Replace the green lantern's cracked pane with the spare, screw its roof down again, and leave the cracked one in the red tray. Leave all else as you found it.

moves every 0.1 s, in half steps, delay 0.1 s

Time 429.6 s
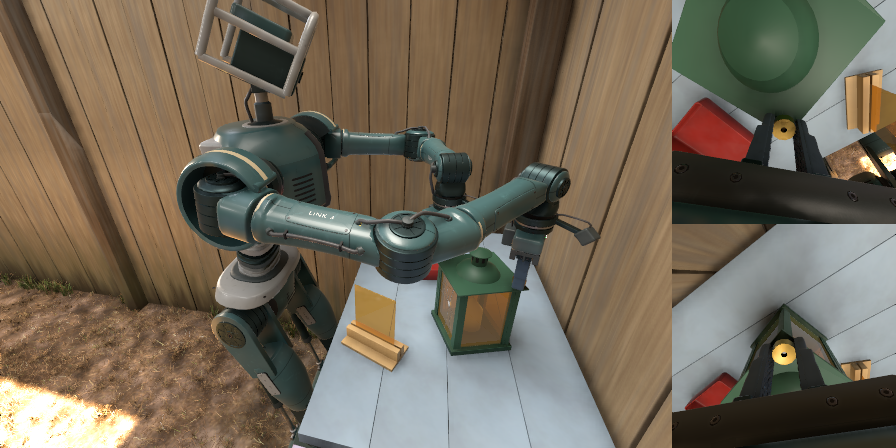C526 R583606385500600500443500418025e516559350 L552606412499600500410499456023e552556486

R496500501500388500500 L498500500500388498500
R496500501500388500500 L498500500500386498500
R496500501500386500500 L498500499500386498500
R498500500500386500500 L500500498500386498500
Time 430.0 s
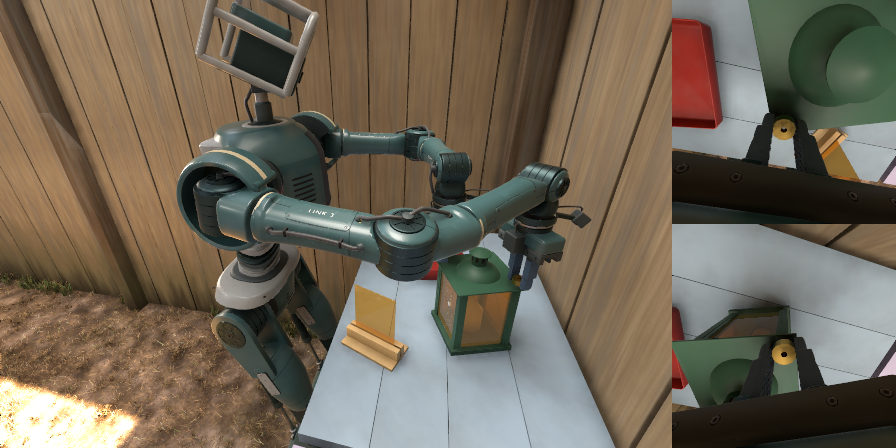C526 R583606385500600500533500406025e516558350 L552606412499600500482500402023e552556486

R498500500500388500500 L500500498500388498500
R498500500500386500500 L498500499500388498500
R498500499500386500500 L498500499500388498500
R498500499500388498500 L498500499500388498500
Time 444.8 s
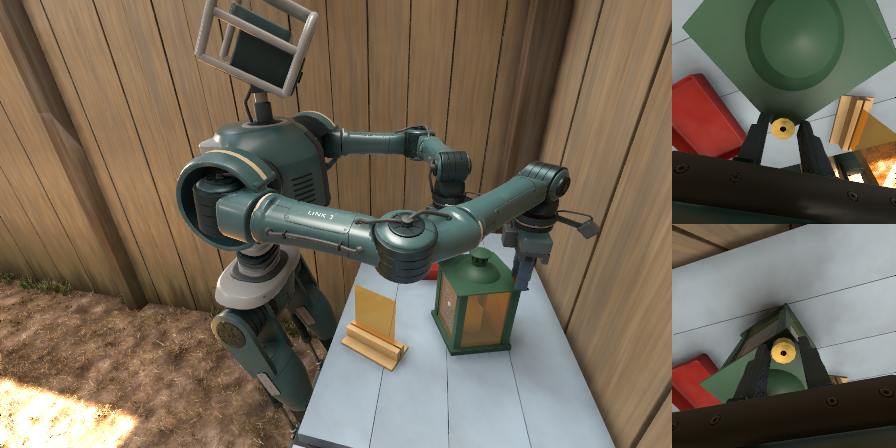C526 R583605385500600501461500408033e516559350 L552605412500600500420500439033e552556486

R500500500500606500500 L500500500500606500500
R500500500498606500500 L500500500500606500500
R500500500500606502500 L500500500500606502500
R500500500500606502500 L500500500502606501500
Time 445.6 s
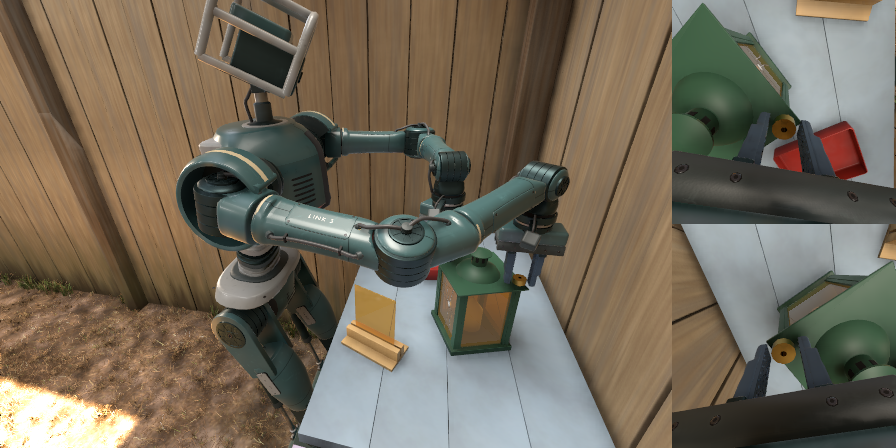C526 R583605385501600500407501538033e516561351 L552605412500600500438500579033e552554486

R500500500500440500500 L500500500500440500500
R500500500500402500500 L500502500500400498500
R500500500500394500500 L500502500500394498500
R500500500500394500500 L500502500498394499500
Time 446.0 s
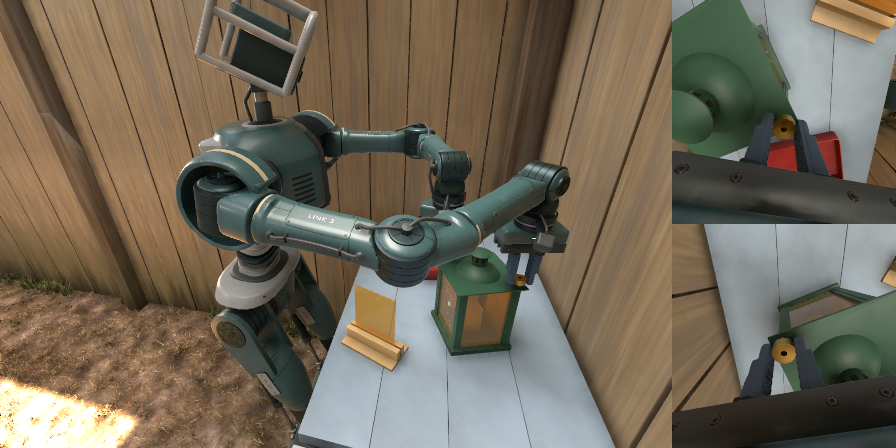C526 R583605385500600500400500498025e516561351 L552605412500600500412500548025e552554486

R498500500500394498500 L500502500498394499500
R498500500500394498500 L500502500500394498500
R498500500500392498500 L500502500500392498500
R498500500500392498500 L500502500500392498500
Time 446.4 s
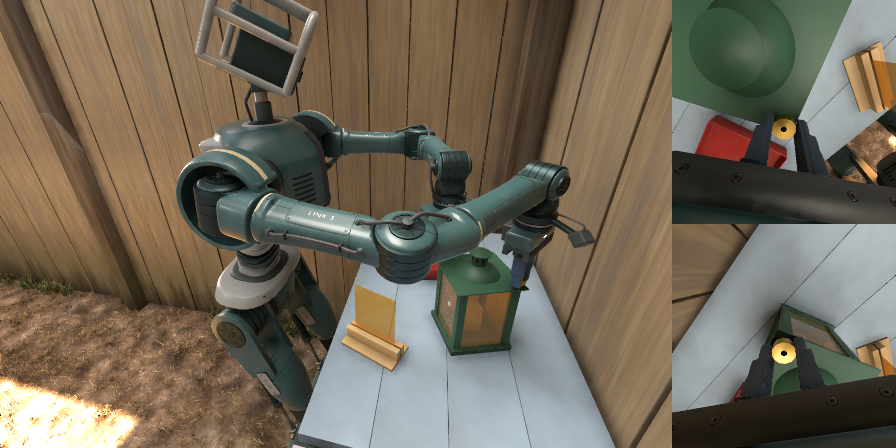C526 R583605385500600500424500435025e516560350 L552605412500600500402500482025e552555486

R498502500500392500500 L500502500500394498500
R498502500500394500500 L500502500500394498500
R498502500500394500500 L500502500500394498500e500496502
R498502500500394500500 L498502500500394498500
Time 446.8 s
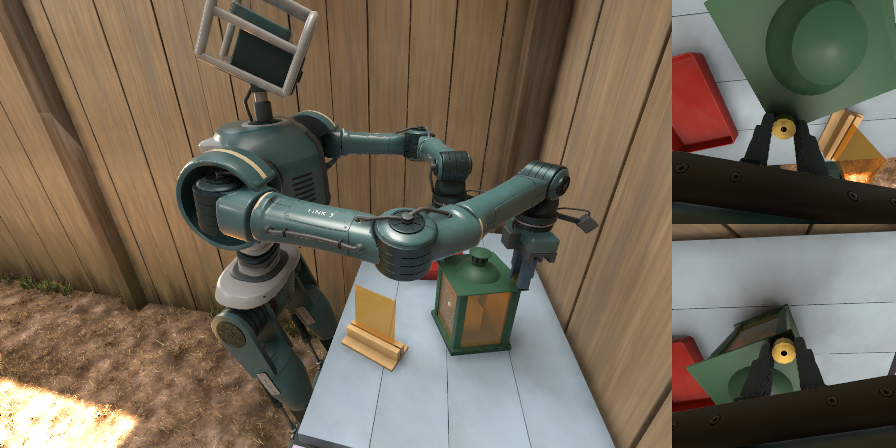C526 R583605385500600500503500400025e516558350 L552605412499600500453500412025e552556486

R498502500500394500500 L498502499500394498500
R498502500500392500500 L498502499500394498500
R498502500500392500500 L498502499500394498500
R498502500500394498500 L498502499500394500500
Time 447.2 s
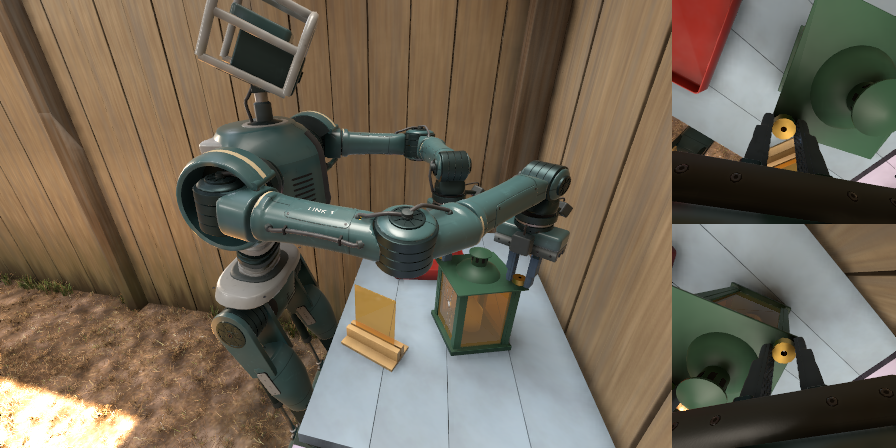C526 R583605385500600500573500431025e516557350 L552605412500600500529500404025e552556486

R498502500501394498500 L498502499498394500500
R498502500500392500500 L500502498498392499500
R498502500500408500510 L500502498498408499510
R498502500500480500508 L500502498500482500508
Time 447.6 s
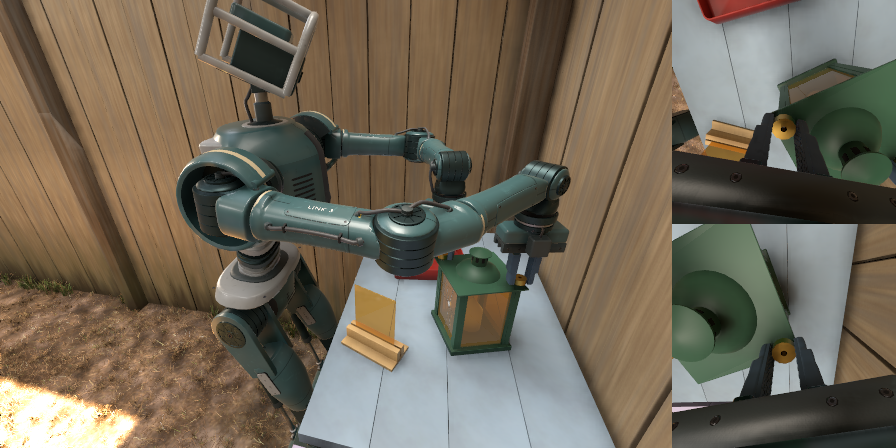C526 R583605385500600500600500502024e516556350 L552605412500600500588500452025e552557486

R500500500500558500500 L500500498500560500500
R500498500500598500500 L500498500500598500500
R500500500500608502500 L500500500500606500500
R500500500500608502500e499512502 L500500500500606502500
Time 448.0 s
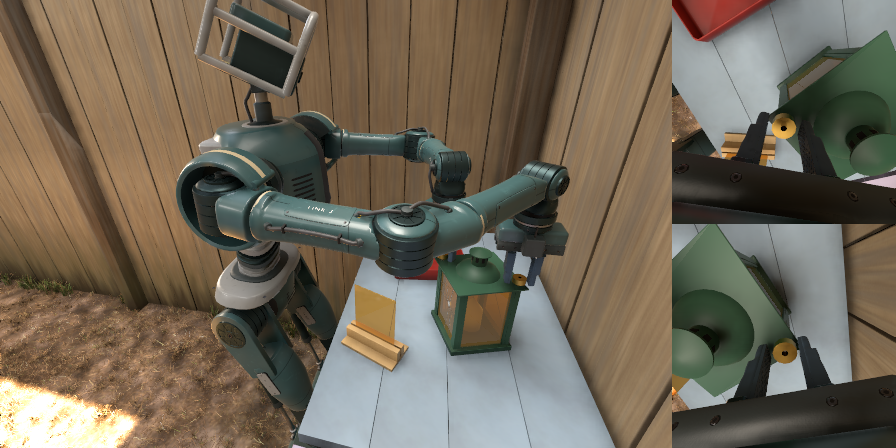C526 R583605385500600500593500462032e516556349 L552605412500600500561500421033e552557486

R500500500500606500500 L500500500500606502500
R500502500500606500500 L500500500500606500500
R500500500500608500500 L500500500500606500500
R500500500500608502500 L500500500502606500500
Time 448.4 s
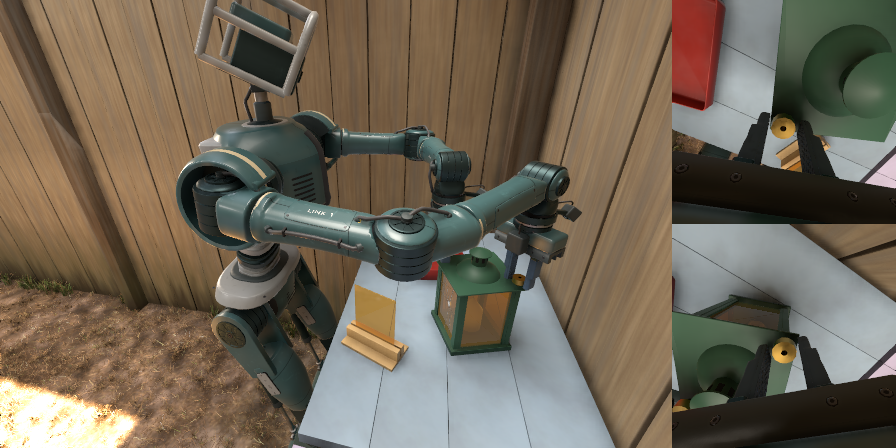C526 R583605385500600500538500407032e516558350 L552605411500600500487500401033e552556486

R500500500500606502500 L500500500502606500500
R500500500500606502500 L500500500500608502500
R500500500500606500500 L500500500500608502500
R500500500500606500500 L502500500500606500500
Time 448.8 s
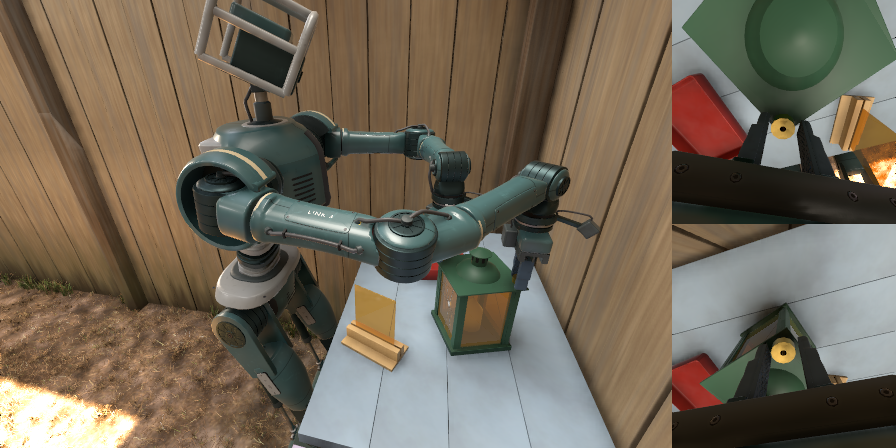C526 R583605385500600500470500405032e516559350 L551605412500600500427500432033e552555486

R500500500500606502500 L500500500500606500500
R500500500500606502500 L500500500502606501500
R500500500500606502500 L500500500502606501500
R500500500500606502500 L500500500500606502500
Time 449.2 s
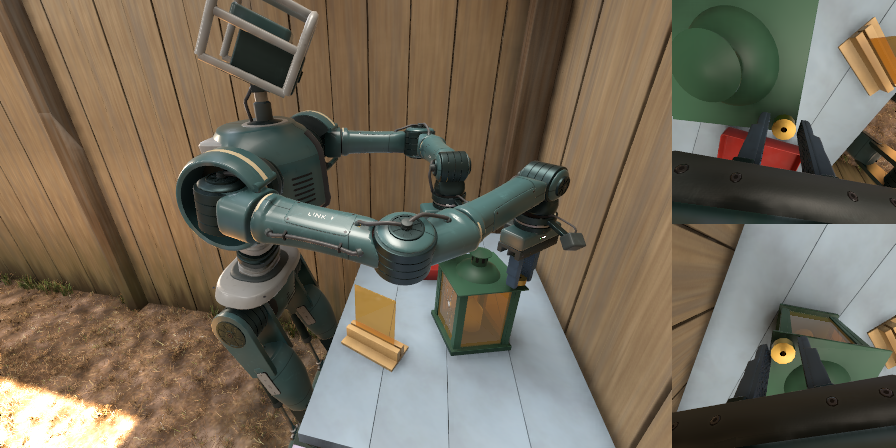C526 R583605385500600500407500462032e516560350 L552605411500600500401500514033e552554486

R502500500500606500500 L500500500500606500500
R500500500498606500500 L500500500500606500500
R500500500500598502500 L500500500500598502500
R500500500500562502500 L500500500500562502500
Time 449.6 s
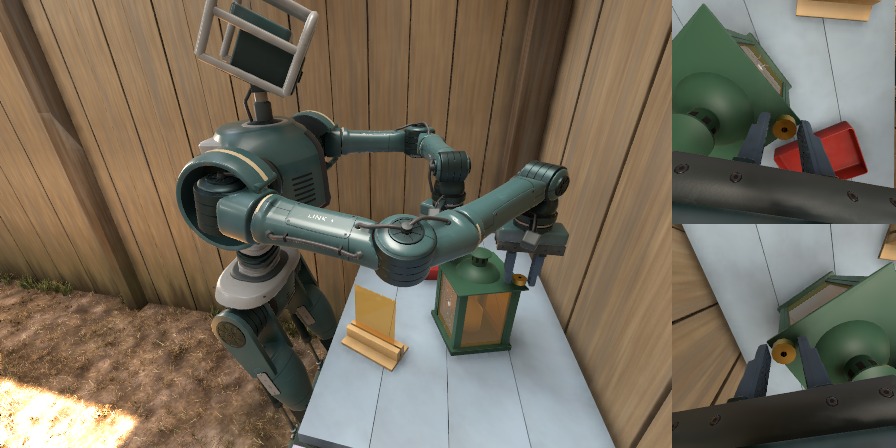C526 R583605385500600500408500538032e516561351 L552605411500600500439500579033e552554486

R500500500500524500500 L500500500500524500500
hold
hold
R500500500500456500467e500504502 L500500500500456500467
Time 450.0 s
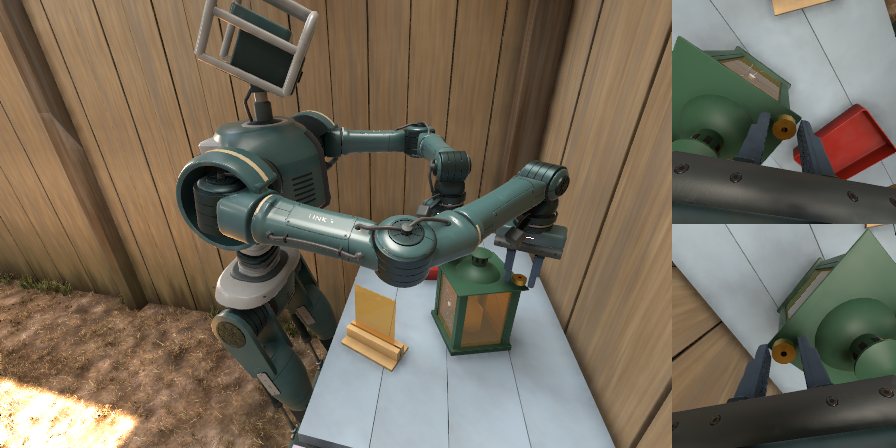C526 R583605385500600500417500555032e516561351 L552605411500600500455500589033e552553486

R500500500500412500500 L500500500500412500500
R500500500500394500500 L500500500500394498500
R500500502500394500500 L500500500500394498500
R499500502500394498500 L500500500500394498500
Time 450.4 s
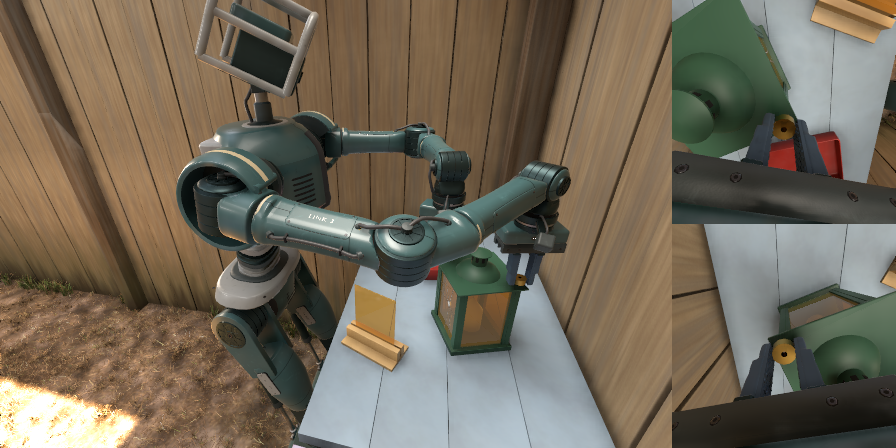C526 R583605385500600500400500498024e516561351 L552605412500600500412500548023e552554486

R499500502500394498500 L500500500500394498500
R498500500500392500500 L500500500498394499500
R500500500500392500500 L500500500500392498500
R500500500500394498500 L500500500500392498500
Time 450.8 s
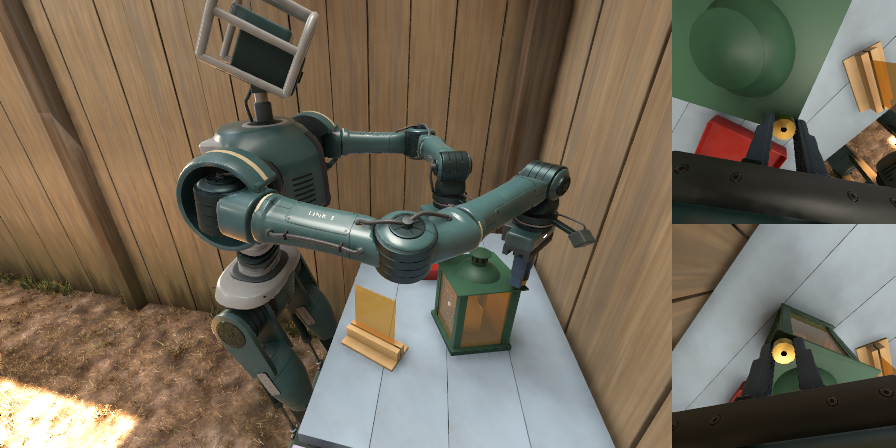C526 R583605385500600500431500427023e516559350 L552605412499600500404499472023e552555486

R498500500501394498500 L500500500500394498500
R498500500501392498500 L500500500500394498500
R498500500500394498500 L500500500499394496500
R498500500500394500500 L500500500499394496500
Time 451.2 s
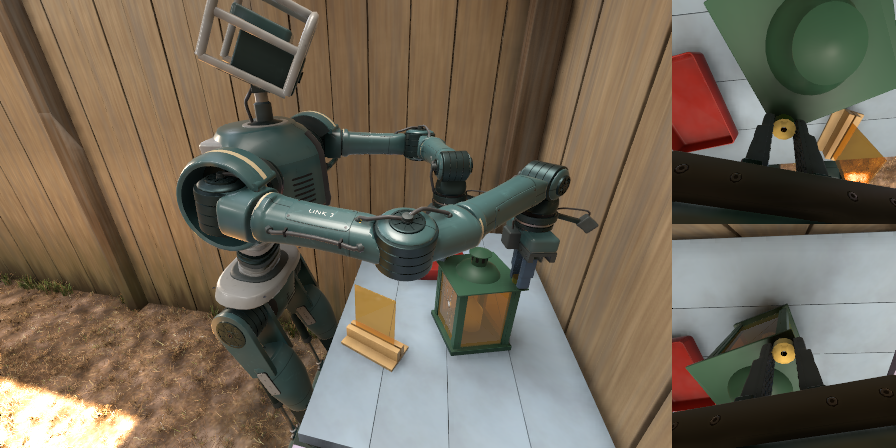C526 R583605385500600500503500400023e516558350 L552605412499600500452499412023e552556486

R498500500502394500500 L500500500500394498500
R498498500502392500500 L498498500500392500500
R500496500500394500500 L500496498500392500500
R500496500500394498500 L500496498500394498500
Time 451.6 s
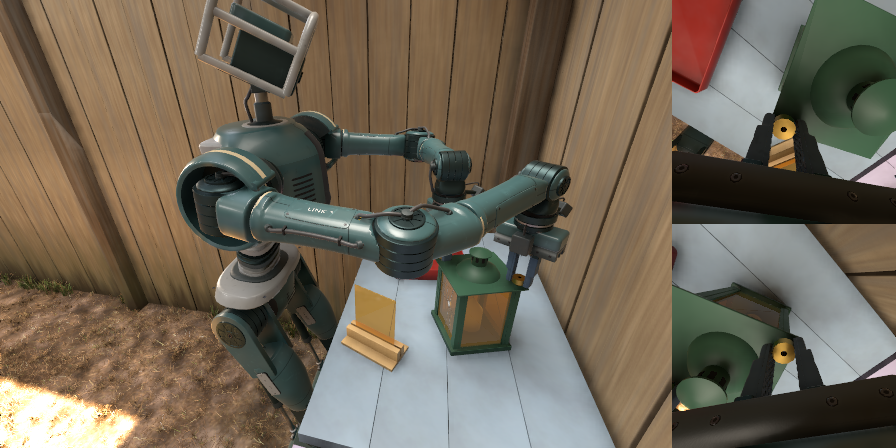C526 R583605385500600500573500431023e516557350 L552605412500600500529500404023e552557486

R498496500500392498500 L498496499500394498500e500494502
R498496500500394500500 L498496499498394500500
R500494500500400500500 L500494500498400500500
R500496500500438500500 L500496498500438500500
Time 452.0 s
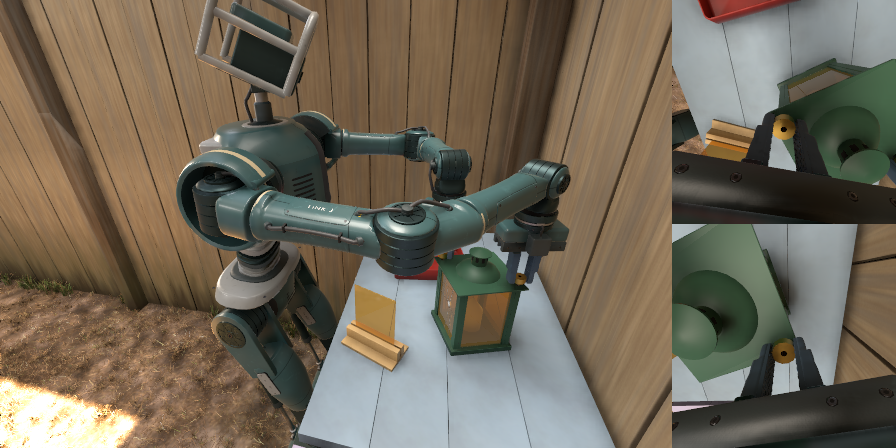C526 R583604385500600500600500502023e516555349 L552604412500600500588500452023e552556486

R500498500500476500500 L500498498500476500500
hold
hold
R499476496 L496476501
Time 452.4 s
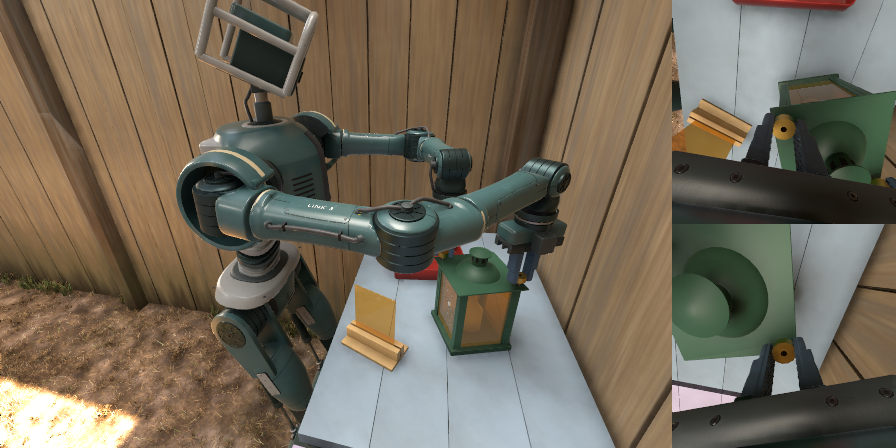C526 R583604385500600500598500521023e516555350 L552604412500600500595500470023e552557486

R494456485 L491456504500506500500
R487464456 L473462515500516500500
R481492426 L454486523500526500500
R478532417 L445508527500534500500
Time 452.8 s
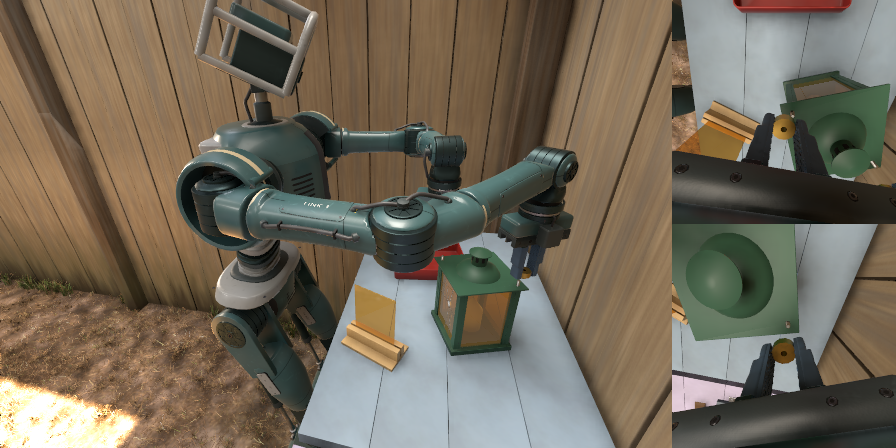C526 R581597379500600500598500521023e515552346 L548597414500600500593500463023e552554487

R477564421 L445524527500536500500
R480584431 L452540524500536502500
R483588436 L461550519502536501500
R483592438 L469560516502536500500
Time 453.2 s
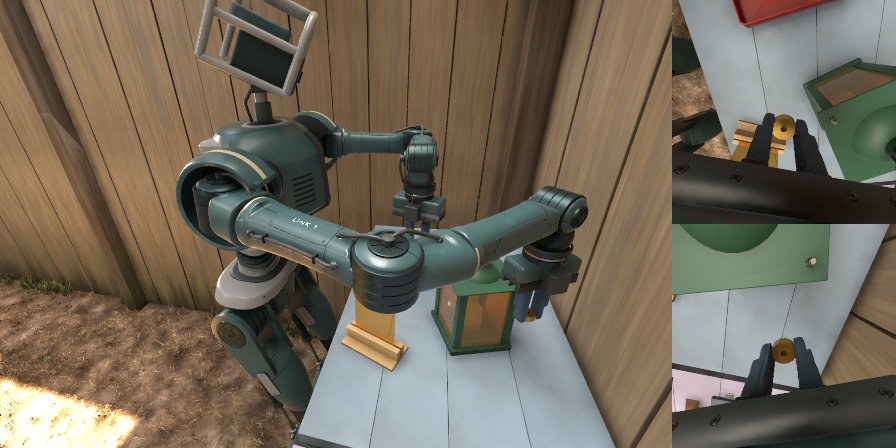C526 R577609364500600500598500521023e508558334 L538602419500600500582500442023e552557492

R483592438 L475566514500538500500
R484592440 L476570512500538502500
R484588440 L476570512500536500500
R486580450 L476570512500536500500
